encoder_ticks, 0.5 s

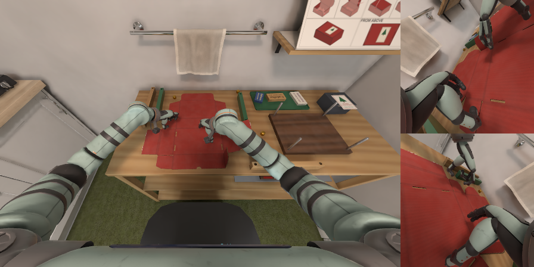R joints 37 20 -38 103 51 -92 50, 480 -26 62, 1 0 -100, 85 52 1, 81, tips 13 -10 103, 18 89 104, 3 89 105. L joints 37 37 -32 92 69 -63 12, 548 146 52, 10 -10 -99, -75 65 -14, 27, tips 13 -12 91, 13 -66 92, 5 -37 63. Torso joints 285. Base. Head 0 50. Camera 112 1 583, 58 0 -82, 0 -100 0
2473,2275,1619,3220,2629,996,2619,81,13,-10,103,18,89,104,3,89,105,2464,2474,1688,3092,2838,1332,2183,27,13,-12,91,13,-66,92,5,-37,63,285,0,0,2048,2049,2617

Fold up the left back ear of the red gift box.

2447,2231,1562,3122,2512,1132,2584,81,14,-11,103,18,89,105,3,89,105,2507,2475,1721,2871,3003,1384,1895,27,13,-12,91,13,-66,91,5,-37,62,285,0,0,2048,2049,2616
